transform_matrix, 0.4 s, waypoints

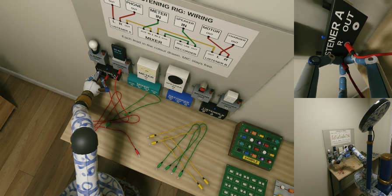R 671 282 107, 92 12 -36, -38 14 -91, 7, tips 0 -11 133, 11 5 133, -11 6 133. Base. Camera 199 -172 1282, 35 13 -93, 38 -92 1
matrix: 0.061 -0.378 0.924 0.671 -0.982 0.143 0.123 0.282 -0.179 -0.915 -0.362 0.107; gripper: 0.007; thumb: 0.000 -0.011 0.133; index: 0.011 0.005 0.133; middle: -0.011 0.006 0.133
base: 0.000 0.000 0.000

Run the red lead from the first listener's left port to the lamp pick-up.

matrix: 0.042 -0.235 0.971 0.671 -0.990 0.124 0.073 0.281 -0.138 -0.964 -0.227 0.109; gripper: 0.000; thumb: 0.000 -0.007 0.130; index: 0.004 0.002 0.129; middle: -0.003 0.002 0.128
